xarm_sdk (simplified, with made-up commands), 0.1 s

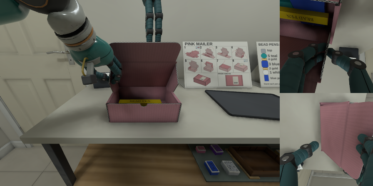R 574 -34 1079, 6 -1 -100, -100 -6 -6, 76, tips 0 -24 145, 12 69 147, -12 69 147. L 517 94 960, 68 -11 -72, 2 99 -14, 0, tips 0 8 145, 12 -5 145, -12 -8 146. Base. Head 0 25. Camera 200 0 1054, 91 0 -42, 0 -100 0
right.set_servo_cartesian([574.1, -34.3, 1079.4, -176.5, -1.0, -86.5])
right.set_gripper_position(510)
right.move_thumb(0.0, -23.8, 145.4)
right.move_index(11.5, 69.0, 146.6)
right.move_middle(-11.5, 69.1, 146.7)
left.set_servo_cartesian([517.0, 94.0, 960.2, -169.3, 42.8, -173.6])
left.set_gripper_position(0)
left.move_thumb(0.0, 7.6, 144.7)
left.move_index(11.5, -5.4, 145.2)
left.move_middle(-11.5, -8.1, 146.4)
base.move(0.0, 0.0, 0.0)
head.move(-0.1, 24.9)

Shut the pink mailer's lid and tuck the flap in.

right.set_servo_cartesian([570.5, -34.5, 1076.2, -176.6, -0.8, -86.6])
right.move_thumb(0.0, -23.3, 145.3)
right.move_index(11.5, 68.9, 146.7)
right.move_middle(-11.5, 69.1, 147.0)
left.set_servo_cartesian([517.3, 94.1, 959.8, -169.2, 42.9, -173.4])
left.move_thumb(0.0, -10.5, 135.6)
left.move_index(11.5, 10.6, 137.0)
left.move_middle(-11.5, 7.8, 138.4)
